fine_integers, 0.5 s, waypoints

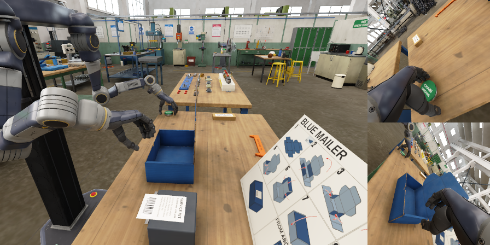R 495 -258 983, 41 19 -89, 32 89 33, 35, tips 15 22 124, 21 72 125, 5 72 125, -13 72 122, -27 74 109. L 444 396 819, 0 0 -100, -100 -3 0, 81, tips 15 1 125, 21 -95 126, 4 -95 125, -12 -95 122, -28 -98 106. Base. Camera 681 -725 1262, -11 91 -41, 99 11 0
49452,-25779,98345,5423,26837,3839,3487,1480,2199,12381,2118,7154,12547,453,7217,12530,-1260,7242,12168,-2725,7437,10946,44444,39610,81897,22463,-21902,-23,8100,1513,135,12464,2081,-9464,12581,371,-9465,12544,-1241,-9549,12182,-2785,-9790,10561,0,0,0

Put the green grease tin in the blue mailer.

49372,-25822,98392,5264,26829,3818,3463,1492,2193,12383,2122,7115,12452,456,7313,12534,-1251,7306,12167,-2732,7418,10946,44460,39533,81907,22461,-21901,-20,6667,1521,-624,12462,2077,-8891,12576,375,-8505,12544,-1238,-8781,12179,-2785,-10090,10461,81,41,3
